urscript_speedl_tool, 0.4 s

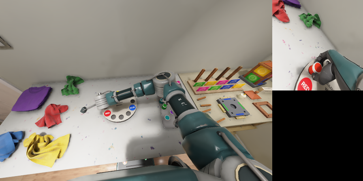R -239 601 323, 1 100 1, -51 0 86, 28, tips 15 24 124, 24 68 125, 6 67 125, -10 43 56, -22 42 51. Base. Camera 653, 0 79 61, 100 0 0

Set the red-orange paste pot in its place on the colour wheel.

speedl(in_tool([-0.001, 0.001, 0.035, 0.00, 0.00, 0.00]), a=5)
rq_move(220)
set_thumb([0.000, 0.000, 0.000])
set_index([0.000, 0.000, 0.000])
set_middle([0.000, 0.000, 0.000])
set_ring([0.000, 0.000, 0.000])
set_little([0.000, 0.000, 0.000])
set_base([0.000, 0.000, 0.000])
